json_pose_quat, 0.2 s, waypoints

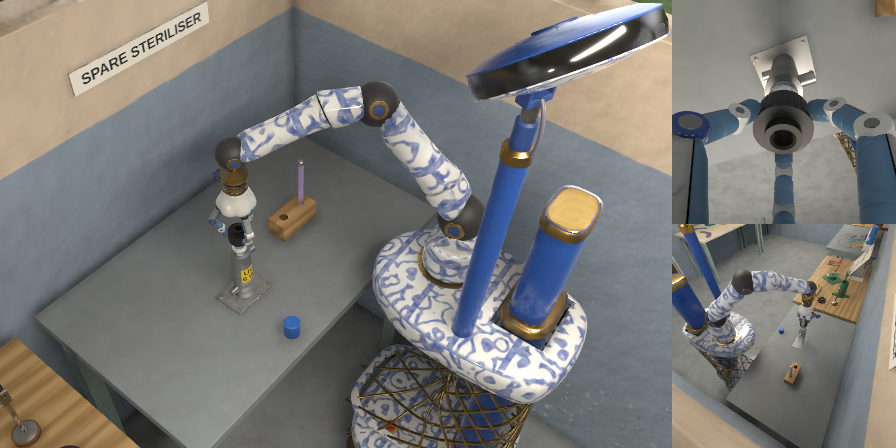R 495 287 241, 1 0 -100, -76 -64 -1, 45, tips 0 -31 146, 26 15 146, -27 15 147. Base. Camera -307 1059 1462, 38 -56 -73, -80 -59 4
{"arm": {"position": [0.495, 0.287, 0.241], "rotation": [0.001, -0.907, 0.422, -0.005], "gripper": 0.045, "thumb": [0.000, -0.031, 0.146], "index": [0.026, 0.015, 0.146], "middle": [-0.027, 0.015, 0.147]}, "base": [0.000, 0.000, 0.000]}

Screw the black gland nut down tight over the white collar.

{"arm": {"position": [0.495, 0.286, 0.212], "rotation": [0.003, -0.906, 0.424, -0.003], "gripper": 0.030, "thumb": [0.000, -0.018, 0.142], "index": [0.010, 0.005, 0.140], "middle": [-0.008, 0.006, 0.139]}}
